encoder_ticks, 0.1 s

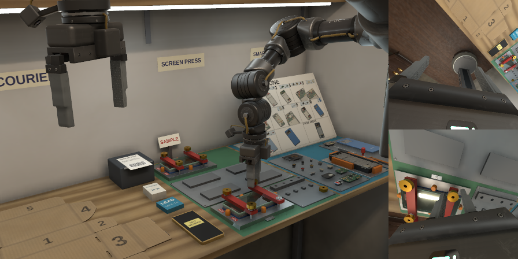R joints 86 29 -119 106 -61 -12 -13, 457 -220 907, 0 0 -100, -4 -100 0, 35. L joints 137 38 -133 99 -75 33 141, 516 367 1258, 0 0 -100, 0 -100 0, 110. Torso joints 863. Base. Camera 133 802 1391, 43 -85 -29, -90 -44 -3
3022,2372,695,3249,1353,1916,1904,35,3611,2484,536,3172,1193,2429,3652,110,863,0,0,2048

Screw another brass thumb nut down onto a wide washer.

3050,2357,646,3254,1393,1927,1556,35,3611,2484,536,3172,1193,2429,3652,110,863,0,0,2048
